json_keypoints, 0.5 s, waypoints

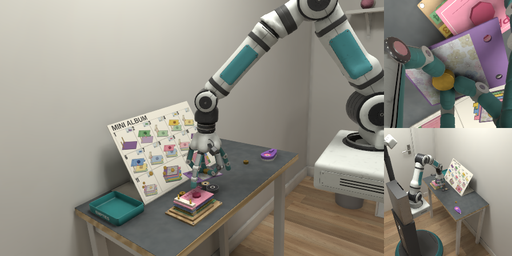R 509 234 893, 7 4 -100, 99 -13 6, 20, tips 0 -19 133, 90 -29 145, 9 12 132, -12 15 132, -89 -29 145. Base. Camera -28 1002 1339, 58 -76 -29, -81 -58 -7
{"arm": {"points": [501.0, 229.6, 1012.5, 489.4, 236.7, 891.6, 528.7, 231.6, 894.1], "thumb": [0.0, -19.5, 132.6], "index": [89.6, -28.8, 145.1], "middle": [8.6, 11.7, 131.8], "ring": [-12.0, 15.5, 132.4], "little": [-89.1, -29.1, 145.4]}, "base": [0.0, 0.0, 0.000]}

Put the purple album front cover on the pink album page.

{"arm": {"points": [504.0, 305.3, 999.7, 490.5, 304.5, 879.8, 515.2, 306.7, 879.6], "thumb": [0.0, -16.0, 130.5], "index": [89.7, -29.0, 144.8], "middle": [7.9, 10.5, 131.3], "ring": [-10.0, 11.5, 129.4], "little": [-90.4, -29.6, 144.5]}}
